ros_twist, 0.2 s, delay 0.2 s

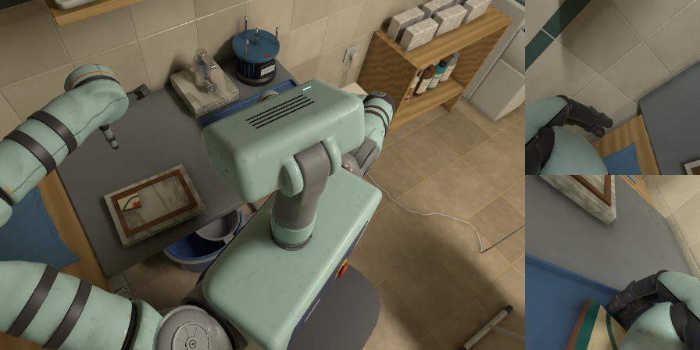R 381 -324 16, 1 0 -100, 78 62 1, 55, tips 12 5 104, 18 73 106, 3 72 105. L 438 43 399, 0 0 -100, -100 0 0, 81, tips 13 10 103, 18 -89 104, 3 -90 105. Base. Camera -90 246 1016, 29 -45 -84, -80 -60 5

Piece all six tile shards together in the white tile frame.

right_twist: {linear: {x: 0.001, y: -0.001, z: 0.007}, angular: {x: 0.00, y: 0.00, z: 0.00}}
right_gripper: {position: 0.041}
right_thumb: {thumb_x: -0.002, thumb_y: -0.011, thumb_z: 0.000}
right_index: {index_x: 0.000, index_y: 0.005, index_z: 0.001}
right_middle: {middle_x: 0.000, middle_y: 0.021, middle_z: 0.001}
left_twist: {linear: {x: 0.002, y: -0.002, z: -0.001}, angular: {x: 0.00, y: 0.00, z: 0.00}}
left_gripper: {position: 0.081}
left_thumb: {thumb_x: 0.000, thumb_y: 0.000, thumb_z: 0.000}
left_index: {index_x: 0.000, index_y: 0.000, index_z: 0.000}
left_middle: {middle_x: 0.000, middle_y: 0.000, middle_z: 0.000}
cmd_vel: {linear: {x: 0.000, y: 0.000}, angular: {z: 0.00}}
